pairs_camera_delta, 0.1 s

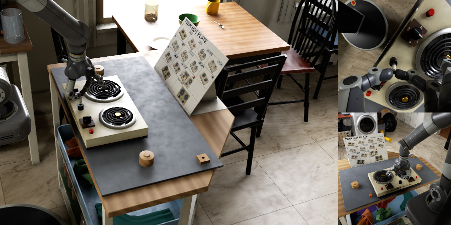R -353 -68 1812, -7 78 62, 56 -48 67, 3, tips 0 -16 158, 30 106 171, 0 10 160, -30 106 171. Base. Camera 2050, 8 -80 -59

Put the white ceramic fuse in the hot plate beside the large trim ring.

position x=-2 y=+2 z=+1 rotation rx=+0.2 ry=-0.1 rz=+0.1 grip=-3 thumb thumb_x=+0 thumb_y=+2 thumb_z=-2 index index_x=+0 index_y=+0 index_z=+0 middle middle_x=+0 middle_y=-4 middle_z=-2 ring ring_x=+0 ring_y=+0 ring_z=+0 | base forward=+0 left=+0 turn_left=+0.0
